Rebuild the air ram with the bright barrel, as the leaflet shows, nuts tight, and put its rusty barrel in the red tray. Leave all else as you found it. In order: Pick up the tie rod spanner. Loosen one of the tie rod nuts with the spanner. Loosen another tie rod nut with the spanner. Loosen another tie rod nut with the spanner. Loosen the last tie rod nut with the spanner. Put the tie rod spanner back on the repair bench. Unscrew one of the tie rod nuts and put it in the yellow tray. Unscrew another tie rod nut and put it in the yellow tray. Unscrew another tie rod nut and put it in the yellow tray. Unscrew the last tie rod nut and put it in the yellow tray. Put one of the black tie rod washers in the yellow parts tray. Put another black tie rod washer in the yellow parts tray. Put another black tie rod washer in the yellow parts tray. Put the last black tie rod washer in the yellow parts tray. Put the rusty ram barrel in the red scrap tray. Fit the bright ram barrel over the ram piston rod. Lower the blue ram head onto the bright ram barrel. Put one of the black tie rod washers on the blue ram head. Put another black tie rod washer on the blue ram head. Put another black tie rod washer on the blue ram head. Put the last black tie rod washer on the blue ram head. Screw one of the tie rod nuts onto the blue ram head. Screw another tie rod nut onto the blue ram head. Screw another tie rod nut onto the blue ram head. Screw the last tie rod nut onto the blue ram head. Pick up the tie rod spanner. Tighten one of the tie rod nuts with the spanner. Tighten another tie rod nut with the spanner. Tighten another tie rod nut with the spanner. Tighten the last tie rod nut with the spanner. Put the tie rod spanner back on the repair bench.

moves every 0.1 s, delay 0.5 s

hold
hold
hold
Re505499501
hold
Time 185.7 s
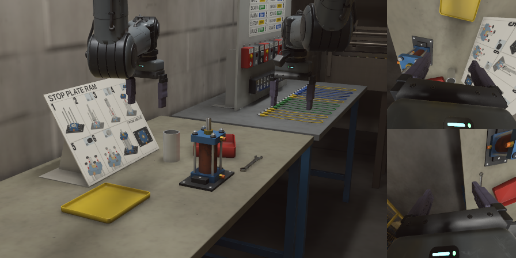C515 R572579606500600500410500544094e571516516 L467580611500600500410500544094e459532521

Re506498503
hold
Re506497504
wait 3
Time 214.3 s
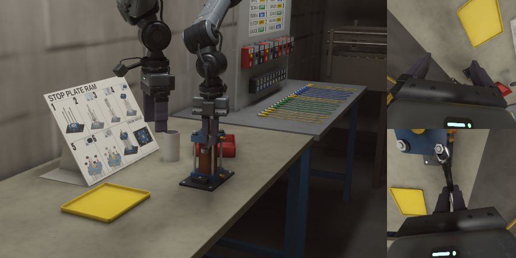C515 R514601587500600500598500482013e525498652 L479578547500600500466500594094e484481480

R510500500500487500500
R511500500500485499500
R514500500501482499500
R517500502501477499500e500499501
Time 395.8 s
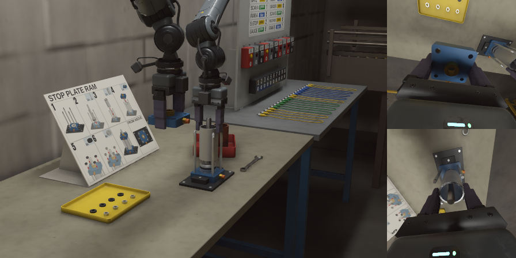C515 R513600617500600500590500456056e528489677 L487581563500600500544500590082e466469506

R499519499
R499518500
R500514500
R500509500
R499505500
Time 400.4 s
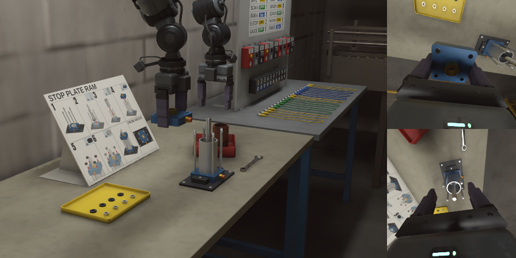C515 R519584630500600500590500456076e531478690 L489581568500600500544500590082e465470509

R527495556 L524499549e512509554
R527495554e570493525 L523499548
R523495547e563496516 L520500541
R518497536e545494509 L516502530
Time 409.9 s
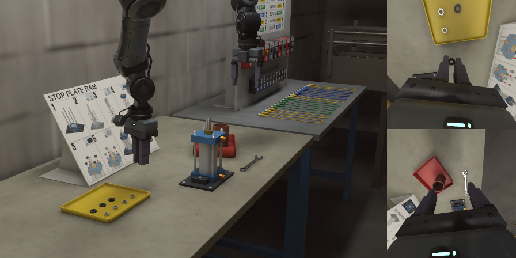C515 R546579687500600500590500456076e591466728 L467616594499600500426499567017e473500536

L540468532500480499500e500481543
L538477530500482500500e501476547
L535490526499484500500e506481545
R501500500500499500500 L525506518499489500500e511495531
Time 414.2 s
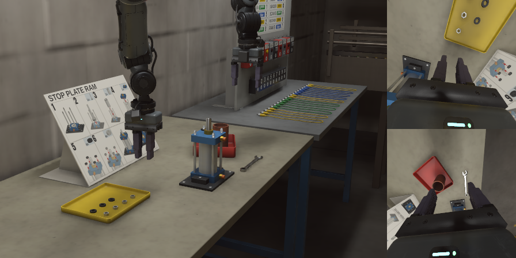C515 R546579687500600500590500457076e591466728 L465615589501600499405501531026e468491538

L493507494
L498502498
L499500500500500500500
hold
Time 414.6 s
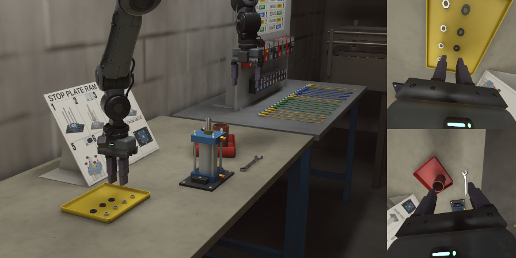C515 R546579687500600500590500457076e591466728 L449628574501600500409501542026e471497537

hold
L501508501
L501516501
L501518501
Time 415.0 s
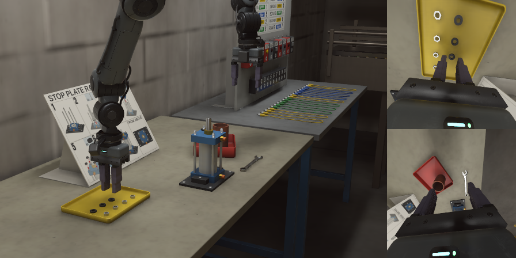C515 R546579687500600500590500457076e591466728 L446631572500600500410500544026e472500538

L500514500
L499507500
hold
hold
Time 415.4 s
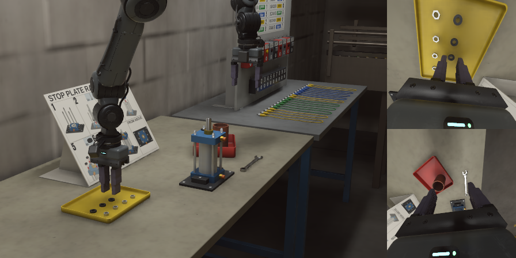C515 R546579687500600500590500457076e591466728 L446633572500600500410500544026e473501539

L500500500500500500487
hold
hold
hold
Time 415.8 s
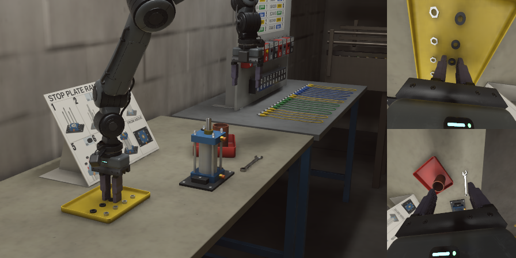C515 R546579687500600500590500457076e591466728 L446638572500600500410500544026e478507543

hold
hold
hold
hold
L500487500
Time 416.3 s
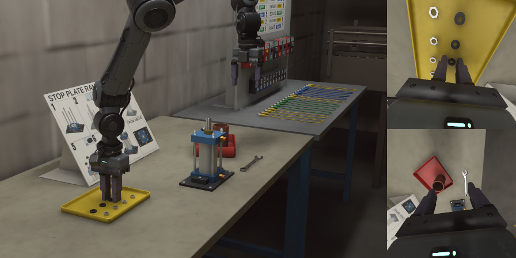C515 R546579687500600500590500457076e591466728 L446638572500600500410500544018e478507543

L502476502500501500500
L508473506500502500500
L520477514500504500500
L532475522500507500500
L539470528499509499500
L541468531500509499500e491480508
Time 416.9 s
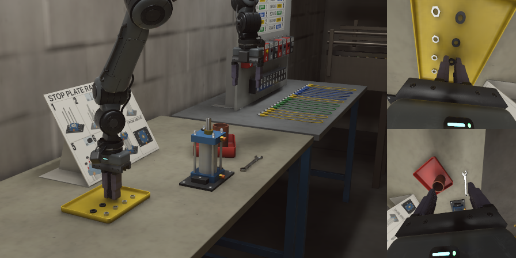C515 R546579687500600500590500457076e591466728 L447634573500600500410500544016e476505541

L542468532500509500500e493483513
L543468531500510500500
L544468532500510499500
L543469531499510499500
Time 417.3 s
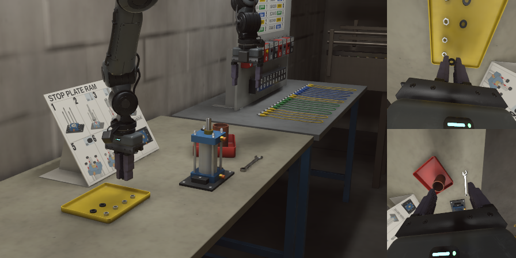C515 R546579687500600500590500457076e591466728 L457623580499600500414500551016e470495535

L542469532499509500500e501490530
L543472532500509500500e504492533
L541478530500509500500e507495533
L533487523500507499500
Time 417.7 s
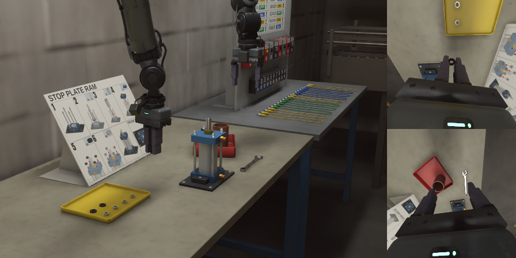C515 R546579687500600500590500457076e591466728 L476608594500600500423499563016e467488539

L522496515500504499500
L511508507500502500500
L504516503
L501512501
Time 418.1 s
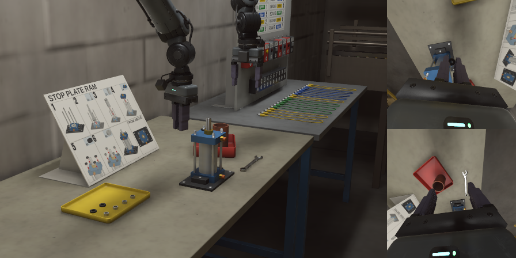C515 R546579687500600500590500457076e591466728 L495595608500600500433500574016e467484552

L499504500
hold
hold
L500505500
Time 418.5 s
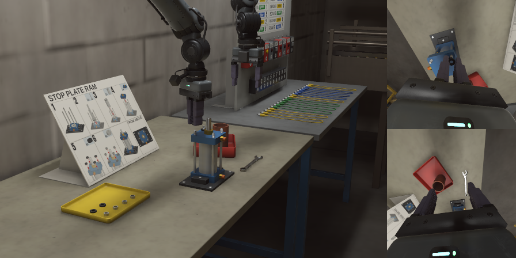C515 R546579687500600500590500457076e591466728 L503595614500600500437500578016e470485561

L500509500
L501511500
L500510500500500500510
L500506500500500500509
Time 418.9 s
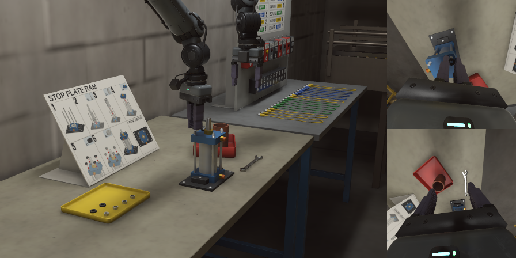C515 R546579687500600500590500457076e591466728 L503597614500600500437500578016e471487561

hold
hold
hold
hold
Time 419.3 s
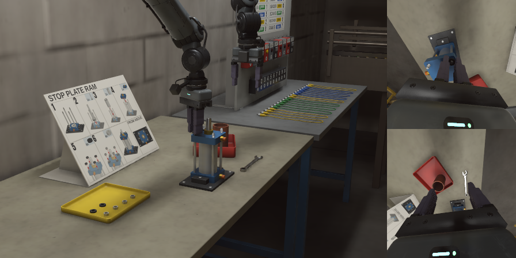C515 R546579687500600500590500457076e591466728 L503601614500600500437500578016e472489561

hold
hold
L499488500
L498478499
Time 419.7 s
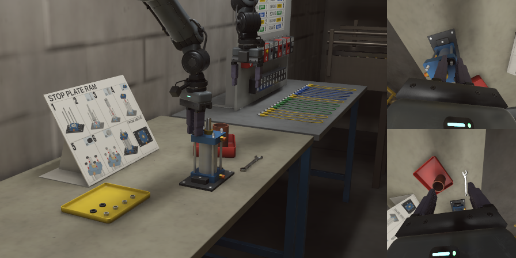C515 R546579687500600500590500457076e591466728 L503602614500600500437500578025e473490561

L492481494500499500500e491485493
L485491487500497500500
L473501478500495500500
L463510469500493500500
L459519465500492500500
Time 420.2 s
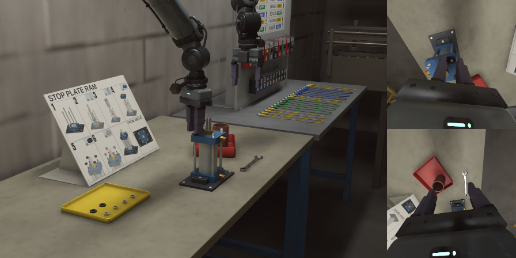C515 R546579687500600500590500457076e591466728 L503599614500600500437500578025e472489561

L459526465500492500500e496504469
L458528466500491500500e498505473
L457528466500491500500e500506475
L458528464500491500500
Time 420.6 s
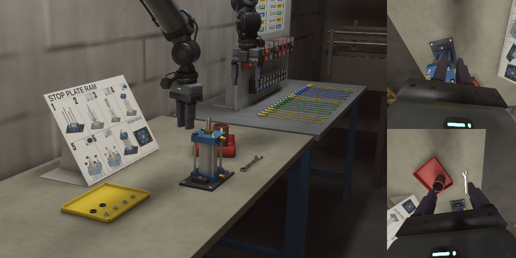C515 R546579687500600500590500457076e591466728 L494596607500600500432500574025e468484554

L459528465500492500500
R500500500 L458528466500492500500e508517483
L458528466500491500500e510520486
L460527466500491501500e509518494
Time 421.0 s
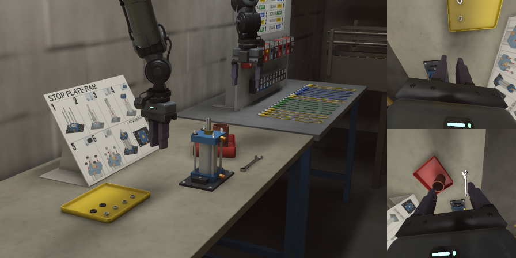C515 R546579687500600500590500457076e591466728 L475607591500600500423500564025e466486540

L464525470500492501500e509516502
L473519479500495501500
L484512487500497500500
L493506494
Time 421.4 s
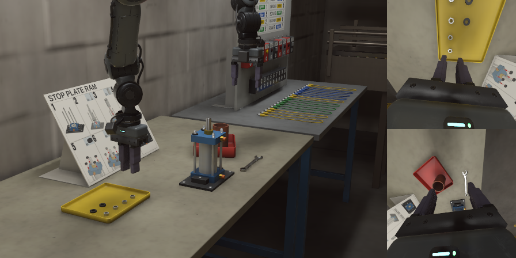C515 R546578687500600500590500457076e591466728 L456620575501600500415501553025e468491531

hold
L500500500500500501500
hold
hold
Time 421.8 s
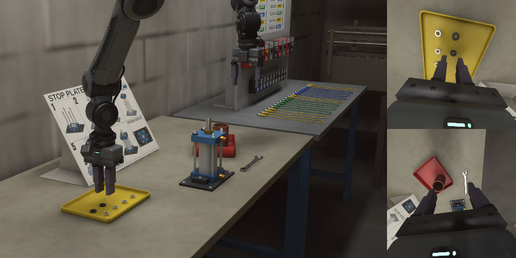C515 R546579687500600500590500457076e591466728 L443630564500600500411501545025e472499531

L500508502
L501516502
L502517501
L500513500
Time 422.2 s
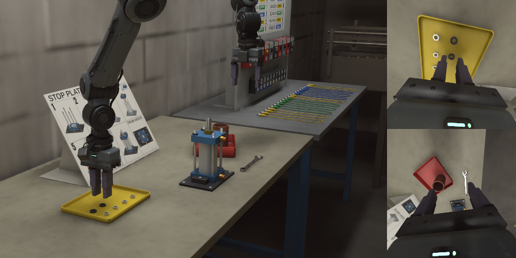C515 R546579687500600500590500457076e591466728 L442631563500600499410500544025e473500532

L499507500
hold
hold
L499500500501500500487
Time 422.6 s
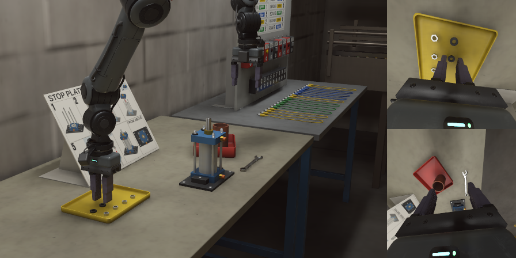C515 R546579687500600500590500457076e591466728 L442635563500600500410500544025e475504535

hold
hold
hold
hold
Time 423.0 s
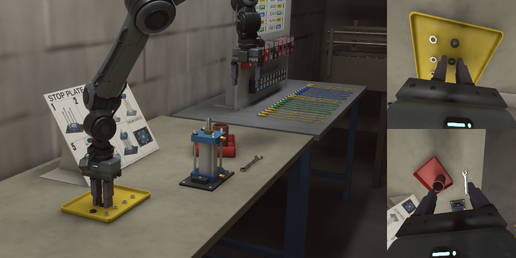C515 R546579687500600500590500457076e591466728 L442638563500600500410500544025e478507538

hold
L500487500
L502476501
L509474505500498500500
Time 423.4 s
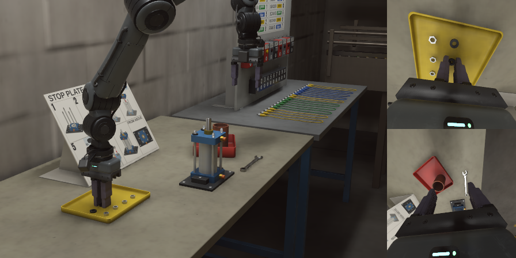C515 R546579687500600500590500457076e591466728 L442638563500600500410500544016e478507538

L522478512500496499500
L535477521500494499500e491484487
L543474526500493500500e492484490
L547473528499492500500
L548472528500492499500
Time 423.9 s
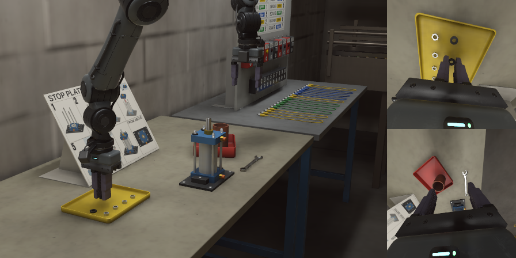C515 R546579687500600500590500457076e591466728 L442631563499600500410499543016e474502533

L548472528500492499500
L548472528500492500500
L549472529500492500500e499501515
L549472529500492499500e500502522
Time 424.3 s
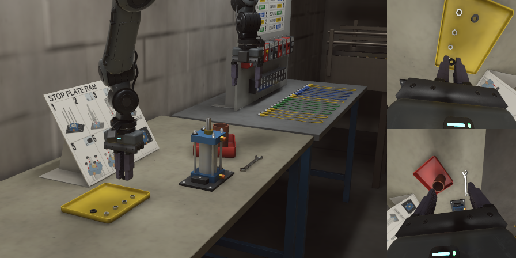C515 R546579687500600500590500457076e591466728 L458620573499600500406499535016e470495526

L548473529499491499500e502505526
L549475529499491500500e504507532
L550479529500492500500e507509537
L547484527500493500500e510510538
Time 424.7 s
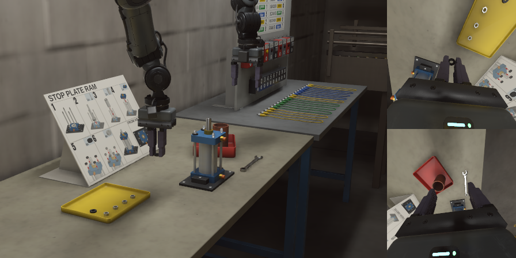C515 R546579687500600500590500457076e591466728 L480607586499600501403499523016e469493526

L537491521500494500500e511509532
L525499515500496499500e508502526
L512509507e504498518
L504516503500499500500e503502509
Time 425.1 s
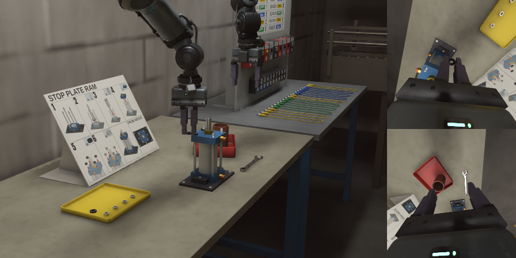C515 R546579687500600500590500457076e591466728 L501596599500600500400500510016e470495537

L501512500
hold
L499500500
hold
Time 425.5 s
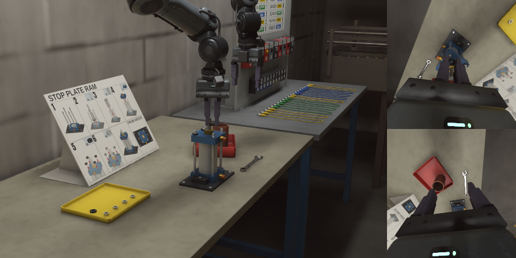C515 R546579687500600500590500457076e591466728 L516593607500600500400500502016e474498551

L500501500
L500505500
L500509499
L501511500
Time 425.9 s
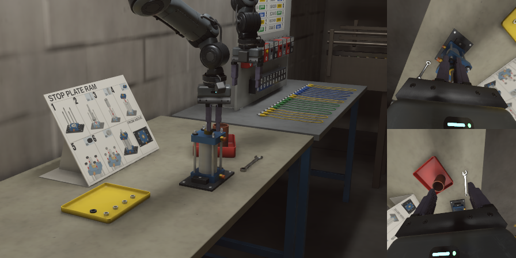C515 R546579687500600500590500457076e591466728 L516597607500600500400500502016e475499554

L500511500500500500510
L500506500500500500509
hold
hold
hold
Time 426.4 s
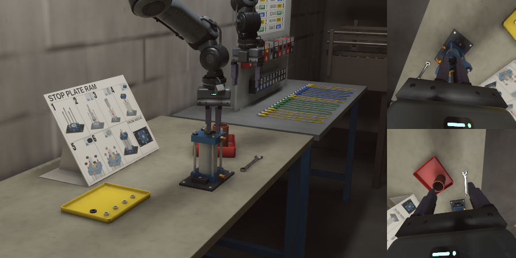C515 R546579687500600500590500457076e591466728 L516599607500600500400500502016e475500553

hold
hold
hold
L500489500
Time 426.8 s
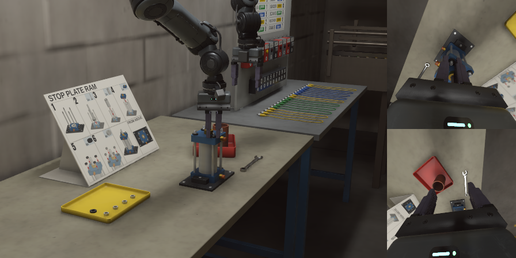C515 R546579687500600500590500457076e591466728 L516602607500600500400500502025e476501553

L498478499
L491481494500501500500
L482491488500503500500
L470500479499505500500
L458506472499506500500e486484466
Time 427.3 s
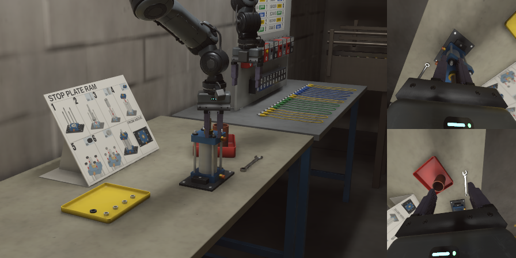C515 R546579687500600500590500457076e591466728 L516602607500600500400500501025e476501553

L453513469500507500500e488485462
L452519468500508500500e493490463
L453523468500508500500e497494467
L453525468501507500500e498494472
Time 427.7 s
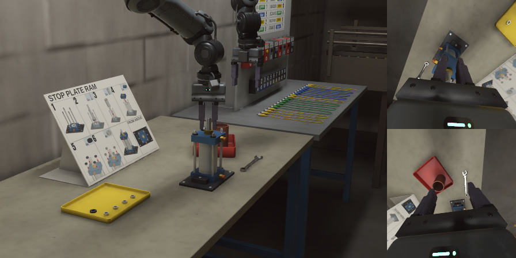C515 R546579687500600500590500457076e591466728 L511595604500600500400500505025e472497549

L453526468500507500500
L453525468500508500500
L454525469501508500500
L453525468500507500500
